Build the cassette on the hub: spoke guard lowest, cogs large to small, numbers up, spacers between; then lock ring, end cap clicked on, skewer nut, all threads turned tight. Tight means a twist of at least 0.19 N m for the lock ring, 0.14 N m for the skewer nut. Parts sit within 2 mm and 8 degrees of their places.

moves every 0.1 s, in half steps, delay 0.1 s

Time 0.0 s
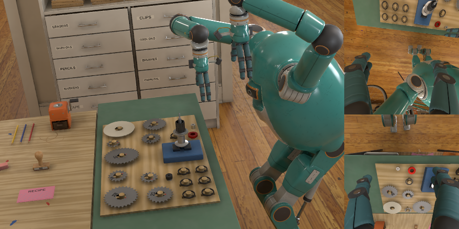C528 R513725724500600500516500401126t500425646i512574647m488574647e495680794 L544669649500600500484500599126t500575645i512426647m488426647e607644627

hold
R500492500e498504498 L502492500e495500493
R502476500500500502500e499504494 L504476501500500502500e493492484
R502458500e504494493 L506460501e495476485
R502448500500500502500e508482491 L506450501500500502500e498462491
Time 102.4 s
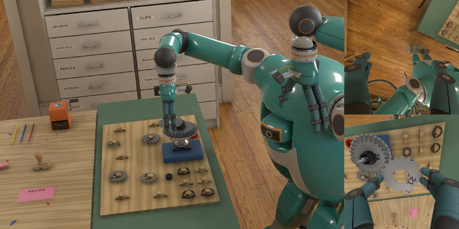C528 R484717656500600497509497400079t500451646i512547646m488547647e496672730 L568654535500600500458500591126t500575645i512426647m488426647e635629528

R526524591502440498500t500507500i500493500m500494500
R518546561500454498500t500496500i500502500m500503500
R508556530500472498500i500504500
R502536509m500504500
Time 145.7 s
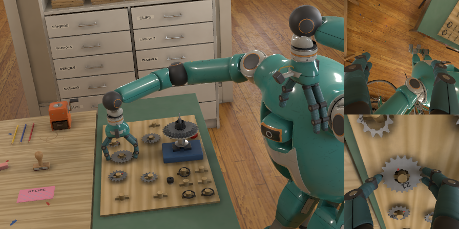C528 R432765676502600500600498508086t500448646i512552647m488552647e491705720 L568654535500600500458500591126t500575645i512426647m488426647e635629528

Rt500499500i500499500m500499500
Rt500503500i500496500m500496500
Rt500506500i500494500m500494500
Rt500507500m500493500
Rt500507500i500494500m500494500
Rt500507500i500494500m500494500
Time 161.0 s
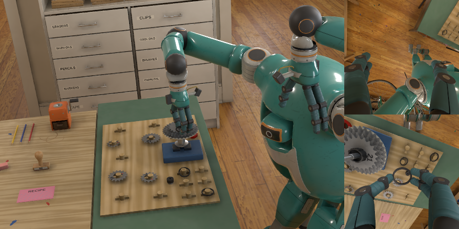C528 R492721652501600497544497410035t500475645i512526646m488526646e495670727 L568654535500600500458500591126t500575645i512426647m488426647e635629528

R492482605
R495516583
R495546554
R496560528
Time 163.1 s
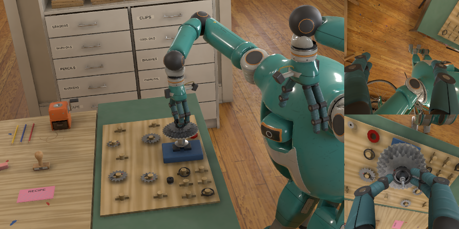C528 R491732677501600497544497410035t500475645i512527646m488526646e516665748 L568654535500600500458500591126t500575645i512426647m488426647e635629528

R504500501
R502500502
R497502504
R496502501
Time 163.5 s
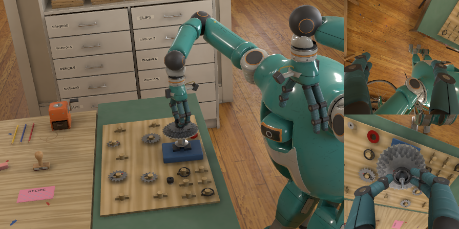C528 R491732678501600497544497410035t500474645i512526647m488526646e516664748 L568654535500600500458500591126t500575645i512426647m488426647e635629528

R496500497
R501500496
R502502498
R502502500t500505499i500495499m500498500
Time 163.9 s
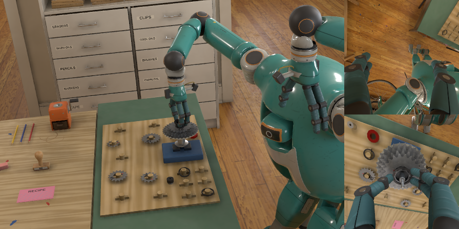C528 R491732677501600498544497410034t500474645i512526647m488525646e516665748 L568654535500600500458500591126t500575645i512426647m488426647e635629528

R502502502t500504499i500496499m500499500
R500504502
R500508500
R500508498
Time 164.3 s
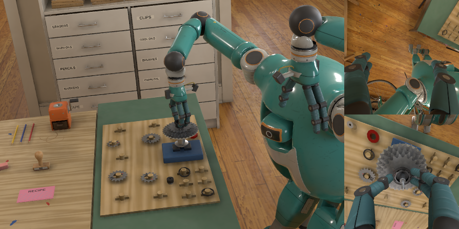C528 R491733678501600498544497410035t500474645i512527647m488526646e516665748 L568654535500600500458500591126t500575645i512426647m488426647e635629528

R500508500t500503499i500497499
R500506500t500501500i500499500m500499500
Rt500499500i500501500m500501500
Rt500498500i500502500m500502500
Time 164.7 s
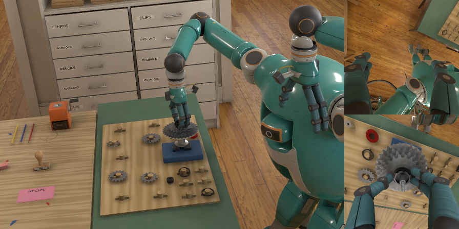C528 R491734677501600497544497410036t500474645i512527647m488526646e516665748 L568654535500600500458500591126t500575645i512426647m488426647e635629528

Rt500497500i500503500m500504500
hold
Rt500498500m500502500
Rt500498500
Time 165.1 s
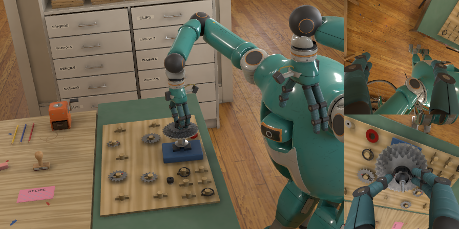C528 R491734677501600498544497410041t500472645i512530647m488529646e516665748 L568654535500600500458500591126t500575645i512426647m488426647e635629528

hold
R500498500
Rt500499500
Rt500499500
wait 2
R500484500t500491500i500508500m500509500
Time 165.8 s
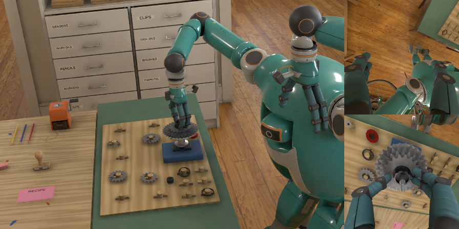C528 R491734677501600497544497410043t500469645i512530647m488529646e516665748 L568654535500600500458500591126t500575645i512426647m488426647e635629528

R500464500t500483501i500517500m500517500
R498440502500494500500t500483500i500517500m500517500
R492426509500486500500t500489500
R475436523500484500500
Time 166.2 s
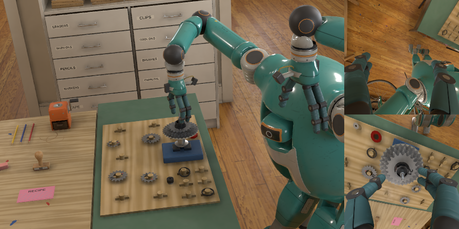C528 R490724678501600497547497412074t500454645i512545647m488545647e517664748 L568654535500600500458500591126t500575645i512426647m488426647e635629528

R457460540500482498500
R442500553500480498500
R434536562502478500500
R433564564502476502500
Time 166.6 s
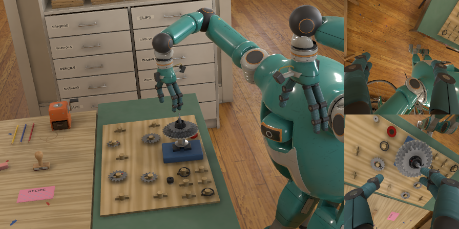C528 R480719687502600497559497419079t500451645i512548647m488547646e520662750 L568654535500600500458500591126t500575645i512426647m488426647e635629528

R439584559502474502500
R442596553502474502500
R447600548500474502500
R454604543500474502500
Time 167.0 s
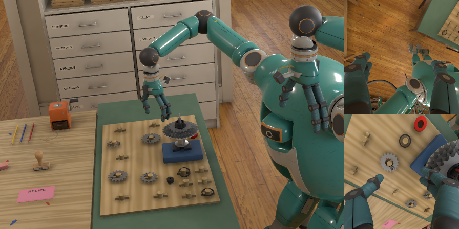C528 R467737700502600498574497432079t500451645i512548647m488547646e520664750 L568654535500600500458500591126t500575645i512426647m488426647e635629528

R462602537502476502500
R475582523502484502500
R487560512502492502500e482516490
R495538505
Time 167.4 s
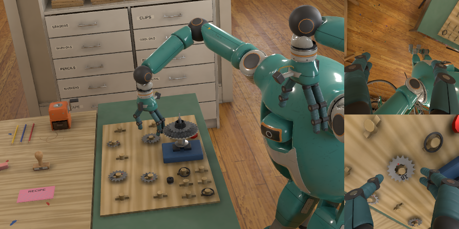C528 R459757707502600499583497444079t500451645i512548647m488547646e514671748 L568654535500600500458500591126t500575645i512426647m488426647e635629528

R498520500
R502510500500500500500
hold
hold
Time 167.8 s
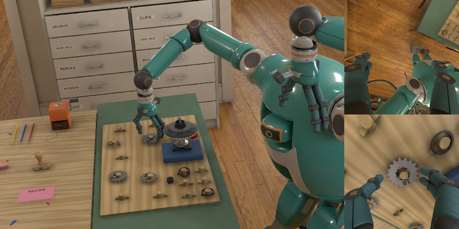C528 R459761707502600499583498445079t500451645i512548647m488547646e513672747 L568654535500600500458500591126t500575645i512426647m488426647e635629528

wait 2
R502504498
R505510497500502500500
R503514496
R500514498
R500512500
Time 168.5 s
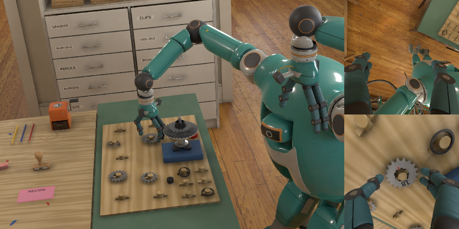C528 R460763707502600499583498444079t500451645i512548647m488547646e512673747 L568654535500600500458500591126t500575645i512426647m488426647e635629528

R500508500
R500504500
hold
Rt500503500i500497500m500497500
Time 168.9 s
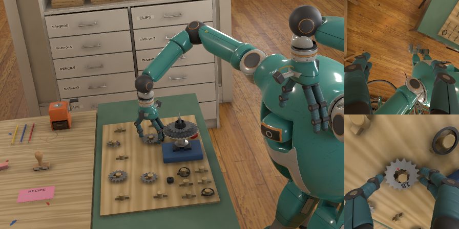C528 R459765707502600499583498444079t500451645i512548647m488547646e512673747 L568654535500600500458500591126t500575645i512426647m488426647e635629528

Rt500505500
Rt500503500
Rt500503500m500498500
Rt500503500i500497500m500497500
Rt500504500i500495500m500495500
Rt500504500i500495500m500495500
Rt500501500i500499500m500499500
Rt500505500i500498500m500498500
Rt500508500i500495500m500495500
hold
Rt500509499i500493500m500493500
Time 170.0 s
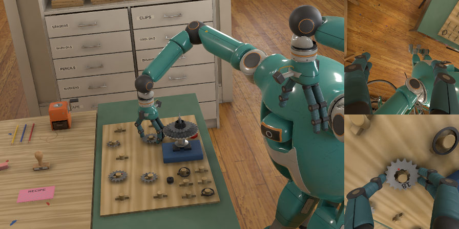C528 R459765707502600499583498444067t500458646i512543647m488542647e512673747 L568654535500600500458500591126t500575645i512426647m488426647e635629528

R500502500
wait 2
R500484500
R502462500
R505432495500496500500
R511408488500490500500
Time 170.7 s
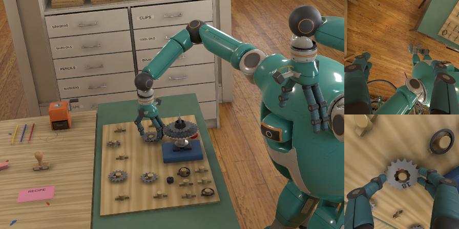C528 R460761707502600499583498444067t500458646i512543647m488542647e513672748 L568654535500600500458500591126t500575645i512426647m488426647e635629528

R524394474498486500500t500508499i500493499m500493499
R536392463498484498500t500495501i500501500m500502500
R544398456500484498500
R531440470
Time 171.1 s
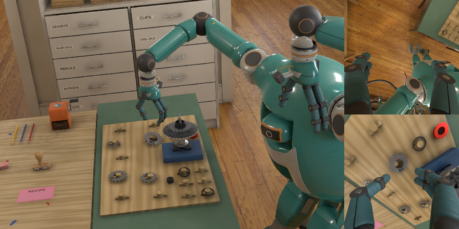C528 R465739701502600498588498452053t500466645i512536646m488535646e519665750 L568654535500600500458500591126t500575645i512426647m488426647e635629528

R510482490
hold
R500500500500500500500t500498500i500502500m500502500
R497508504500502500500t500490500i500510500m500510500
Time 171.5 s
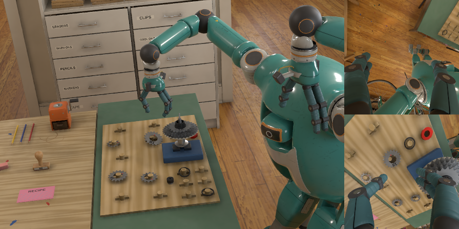C528 R469731698502600499590498456062t500460646i512538647m488539647e520663750 L568654535500600500458500591126t500575645i512426647m488426647e635629528

R490518510500506500500t500485500i500515500m500515500
R482540519502512502500
R475562523502520502500
R477578520502526502500
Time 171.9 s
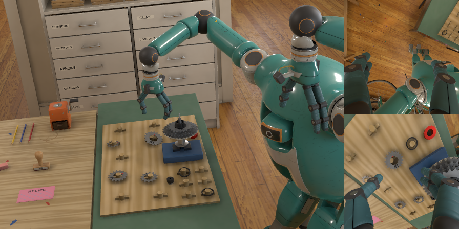C528 R467735700501600500587499451087t500447646i512551647m488551647e519664750 L568654535500600500458500591126t500575645i512426647m488426647e635629528

R487588514502530502500
R494576507502524502500
R497554504502516502500i500501500
R498534502
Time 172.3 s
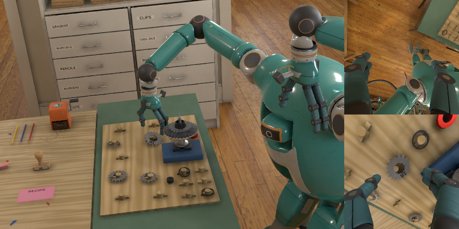C528 R463753703500600500576500435091t500445646i512553647m488554647e515669749 L568654535500600500458500591126t500575645i512426647m488426647e635629528

R500520502500502502500
R500508500
hold
hold
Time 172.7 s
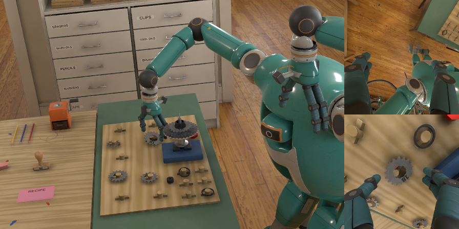C528 R463758703499600500574501432092t500445646i512554647m488554647e514671748 L568654535500600500458500591126t500575645i512426647m488426647e635629528

R500500500
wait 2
R492508509500498500500
R487516516
R489522512500498500500
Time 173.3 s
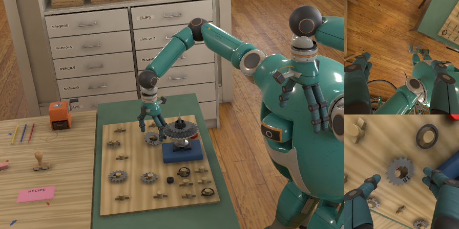C528 R462759705499600501574501433092t500445646i512554647m488554647e514671748 L568654535500600500458500591126t500575645i512426647m488426647e635629528

R495524505
R498520502
R498516502
R498510502
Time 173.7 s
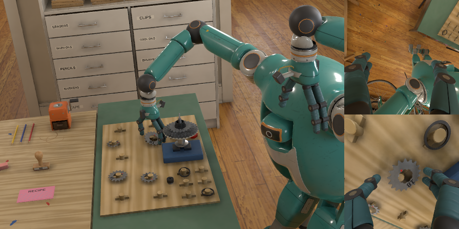C528 R461764706499600500575501433092t500445646i512554647m488554647e513673748 L568654535500600500458500591126t500575645i512426647m488426647e635629528

R497506504
R497502505
R495500505
R493500505
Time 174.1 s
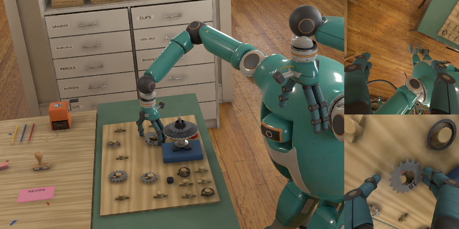C528 R460765707499600500575501433092t500445646i512554647m488554647e512674748 L568654535500600500458500591126t500575645i512426647m488426647e635629528

R495500503
R495500505
R494500507
R495500505
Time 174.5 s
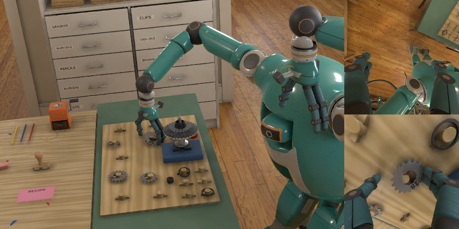C528 R459765708499600500575501433092t500445646i512554647m488554647e512674747 L568654535500600500458500591126t500575645i512426647m488426647e635629528

R495500505
R495500503
hold
R498500502i500498500
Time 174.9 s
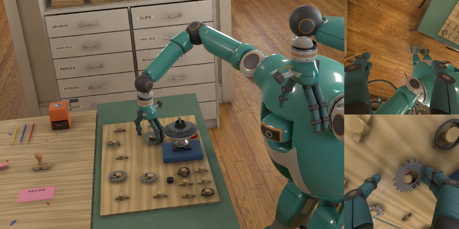C528 R458765708499600500575501433093t500445646i512555647m488554646e512674747 L568654535500600500458500591126t500575645i512426647m488426647e635629528

hold
R500498500
R502494498i500497500
R503492496
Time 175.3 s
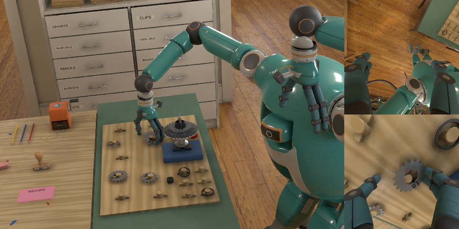C528 R458764708499600500575501433092t500445646i512555646m488554647e512674747 L568654535500600500458500591126t500575645i512426647m488426647e635629528

R503492496i500499500
R503490496i500501500
R503488496
R502488498
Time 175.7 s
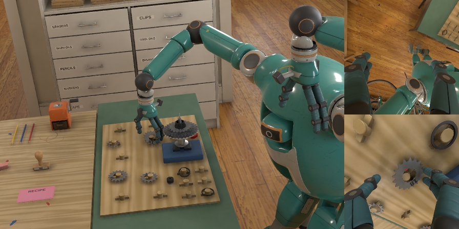C528 R458762708499600500575501433092t500445646i512553647m488554647e513673748 L568654535500600500458500591126t500575645i512426647m488426647e635629528

R502488498t500504500i500497500m500496500
R507490495498500498500t500503500m500497500
R510492492497500495500m500497500
R508496493497500495500t500501500i500498500m500498500
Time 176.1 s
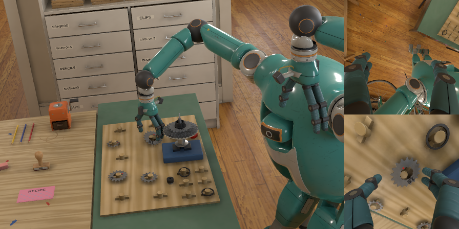C528 R460760707500600500575500433087t500447646i512551646m488552646e513672748 L568654535500600500458500591126t500575645i512426647m488426647e635629528

Rt500505500i500496500m500495500
Rt500499500i500499500m500499500
Rt500503500i500496500m500496500
Rt500499499i500501500m500501500
hold
Rt500499500
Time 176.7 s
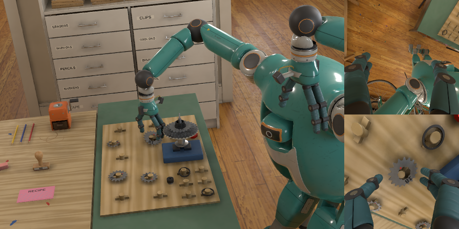C528 R460760706502600499575498433082t500450645i512549646m488549646e513672748 L568654535500600500458500591126t500575645i512426647m488426647e635629528

hold
R500500500500504500500t500496500i500504500m500504500
R498502502502518502500t500496500i500505500m500505500
R497506504505532505500i500504500
R499514504504524503500
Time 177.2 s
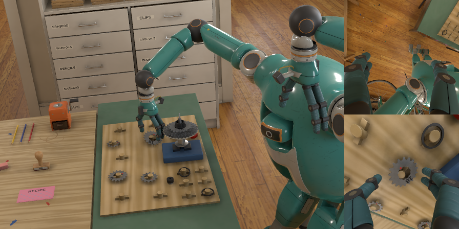C528 R460760706501600499570499429089t500447645i512552647m488552647e513672748 L568654535500600500458500591126t500575645i512426647m488426647e635629528

R500520500
R500520502500502500500
R500516502
R497510504
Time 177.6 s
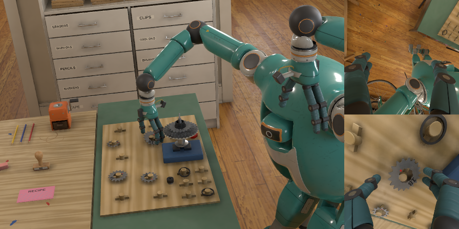C528 R460763707500600501562501422092t500445645i512554647m488554647e513673748 L568654535500600500458500591126t500575645i512426647m488426647e635629528

R497506505
R496502507
R494500507
R494500509
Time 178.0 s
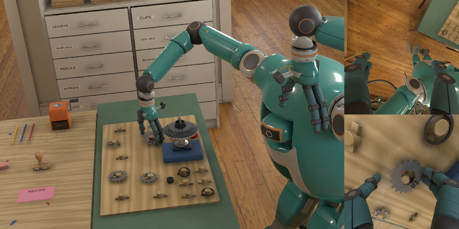C528 R459765708500600501562501422092t500445645i512554647m488554647e512674748 L568654535500600500458500591126t500575645i512426647m488426647e635629528

R496500509
R494500509
R494500509
R496502507
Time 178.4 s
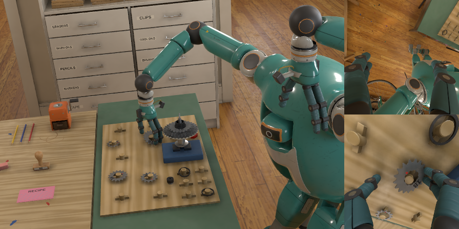C528 R458765710500600500562501422092t500445645i512555646m488554646e513674748 L568654535500600500458500591126t500575645i512426647m488426647e635629528

hold
R500500502i500498500
Rm500499500
R500498498
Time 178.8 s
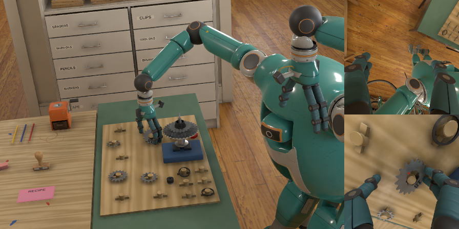C528 R457765711500600500562500422093t500445645i512555646m488555646e513674748 L568654535500600500458500591126t500575645i512426647m488426647e635629528

R501494496i500498501
R503492495i500498501
R503492495
R501490496
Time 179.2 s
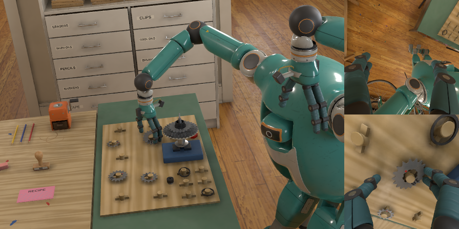C528 R458764710500600501562501422092t500445645i512554647m488554646e513673748 L568654535500600500458500591126t500575645i512426647m488426647e635629528

R501488496i500500499
R503488496
R503486496500498500500t500504500i500497500m500495500
R503490496498486498500t500503500i500498500m500497500
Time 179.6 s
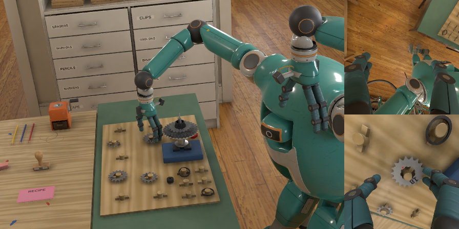C528 R458761709500600501562501422091t500445646i512553646m488554646e513672748 L568654535500600500458500591126t500575645i512426647m488426647e635629528

R505496495495474495500t500507501i500495501m500494501
R506500491496470497500t500499500i500499500m500499500
R506498491498468500500t500502500i500497500m500496500
R506498491500468500500t500500499i500500499m500501500
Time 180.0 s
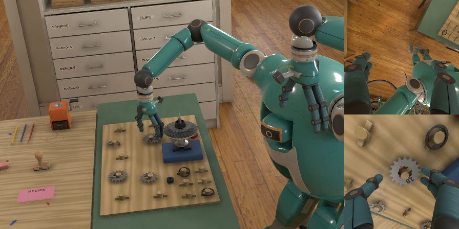C528 R459760708501600499574498433083t500450646i512550647m488549647e514672748 L568654535500600500458500591126t500575645i512426647m488426647e635629528

R506498493500470500500t500502500i500498500m500498500
R505500495500482500500t500499500i500501500m500501500
Rt500499500
hold
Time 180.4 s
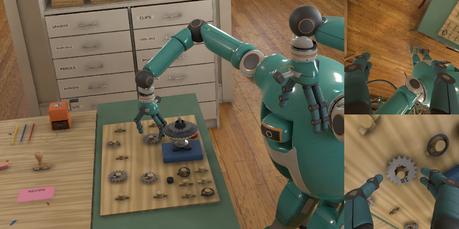C528 R461760706502600499586498449082t500450646i512549646m488548647e514672748 L568654535500600500458500591126t500575645i512426647m488426647e635629528

hold
hold
R500506502500508500500t500503500i500498500m500498500
R499514504500516500500t500507500i500495500m500495500
R499518504500512500500t500502500i500498500m500498500
